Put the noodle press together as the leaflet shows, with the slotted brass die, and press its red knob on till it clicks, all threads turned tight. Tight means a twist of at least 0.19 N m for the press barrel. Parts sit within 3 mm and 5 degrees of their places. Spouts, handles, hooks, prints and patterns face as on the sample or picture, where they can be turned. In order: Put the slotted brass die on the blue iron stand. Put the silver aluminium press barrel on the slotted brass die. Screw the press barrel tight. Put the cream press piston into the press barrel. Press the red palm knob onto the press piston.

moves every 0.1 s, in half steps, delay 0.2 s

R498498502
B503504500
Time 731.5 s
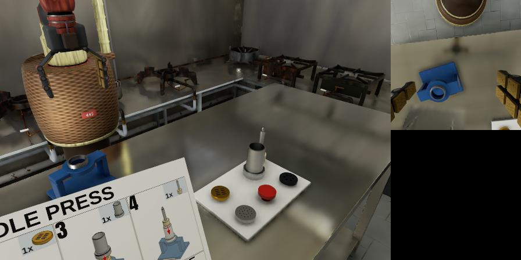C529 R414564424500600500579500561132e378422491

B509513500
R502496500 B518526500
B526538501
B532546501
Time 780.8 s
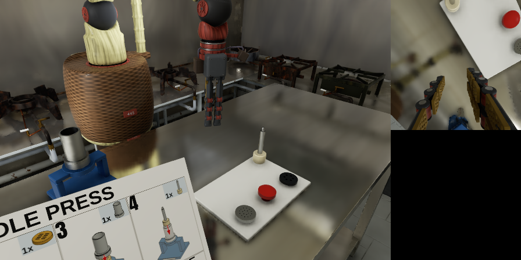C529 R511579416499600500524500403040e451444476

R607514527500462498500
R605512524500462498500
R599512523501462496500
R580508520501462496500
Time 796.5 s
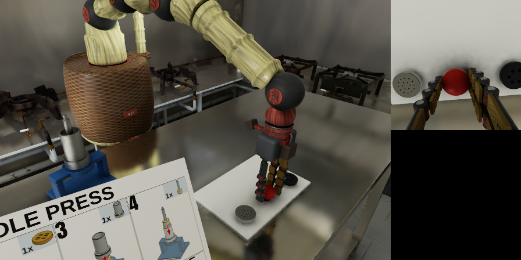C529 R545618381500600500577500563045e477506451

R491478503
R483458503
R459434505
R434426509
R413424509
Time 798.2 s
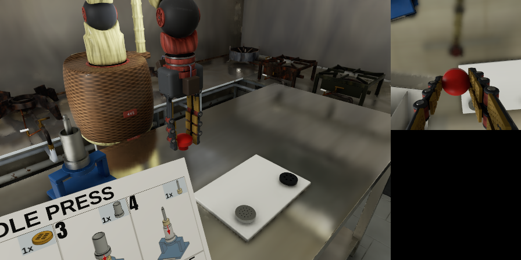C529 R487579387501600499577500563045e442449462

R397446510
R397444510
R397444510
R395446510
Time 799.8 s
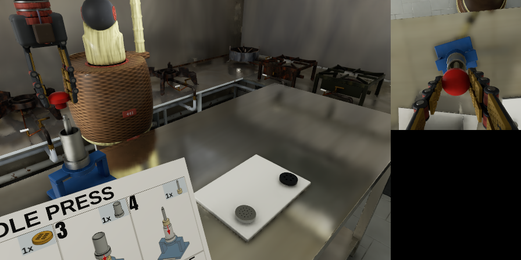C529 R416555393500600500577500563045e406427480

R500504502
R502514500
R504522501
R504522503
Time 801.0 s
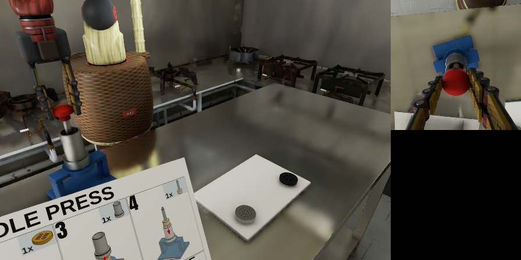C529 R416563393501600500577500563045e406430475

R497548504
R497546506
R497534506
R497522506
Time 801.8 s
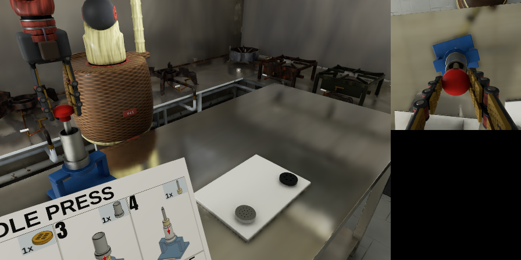C529 R416563393501600499577500563045e407430475

R497470508
hold
hold
hold
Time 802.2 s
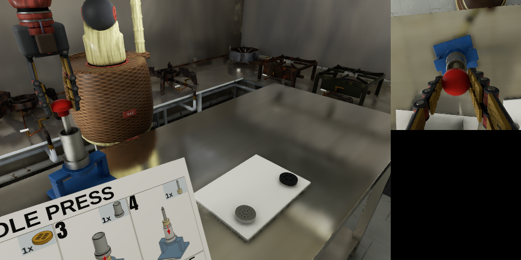C529 R416559393501600500577499563045e406428478

R500506502
R499516504
R499522504
R499518504500500502535
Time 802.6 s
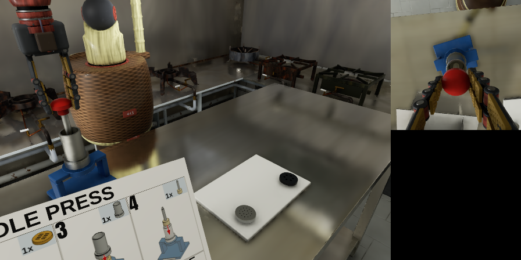C529 R416559393501600500577499563045e406428478

R499510504
R499504504
hold
R502498502
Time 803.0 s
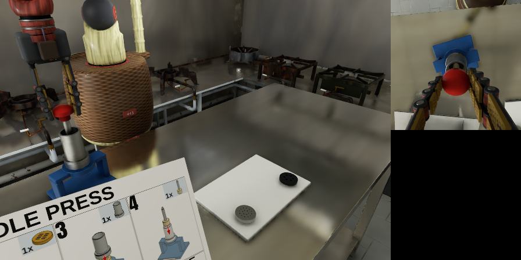C529 R416563393501600500577500563046e406430476

hold
hold
hold
hold
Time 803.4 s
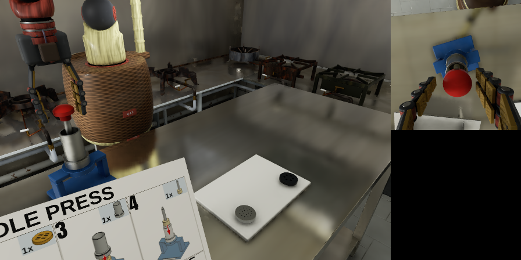C529 R416564393500600500577500563076e406430476

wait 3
R503498505
R505498505
hold
R502496502
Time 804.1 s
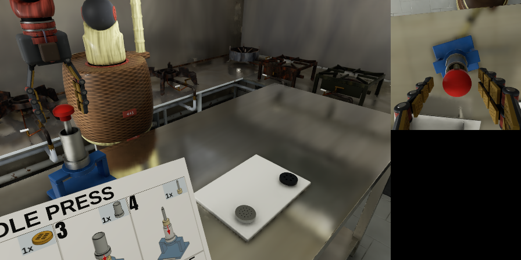C529 R416564393500600500577500563080e407430476

hold
hold
R501476504
R501452504
R502420502
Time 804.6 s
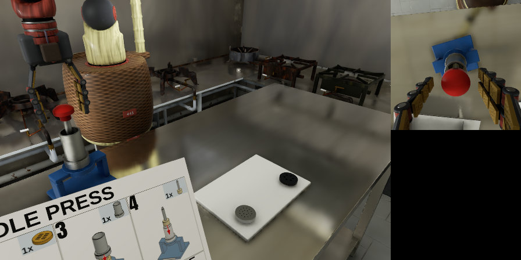C529 R416564393500600500577500563080e407430476

R499406504
R499414504
R500436502
R500466502
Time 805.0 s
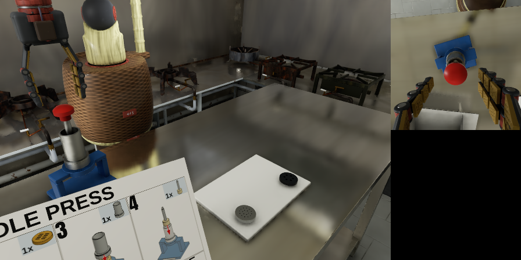C529 R417551393500600499577500563080e406425482

hold
hold
hold
Re502496486
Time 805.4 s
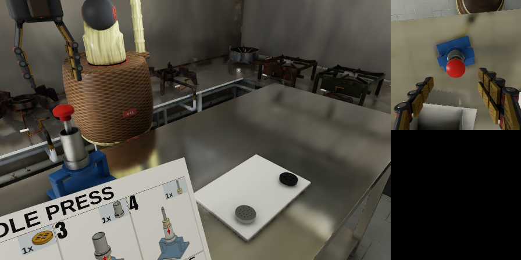C529 R416543393500600500577500563080e406423485

hold
hold
hold
hold
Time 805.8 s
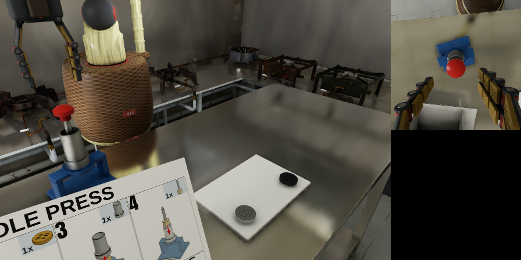C529 R416543393500600500577500563080e406423485

hold
hold
hold
hold
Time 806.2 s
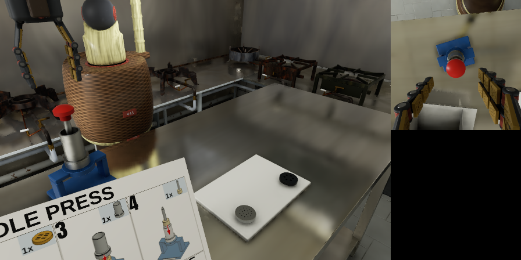C529 R416543393500600500577500563080e406423485

hold
hold
hold
hold
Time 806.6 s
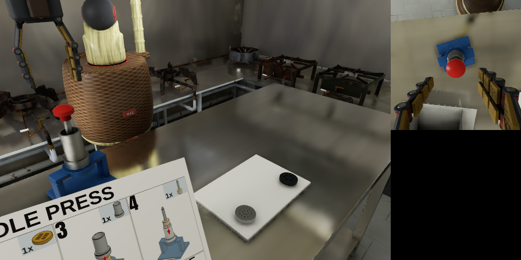C529 R416543393500600500577500563080e406423485

done
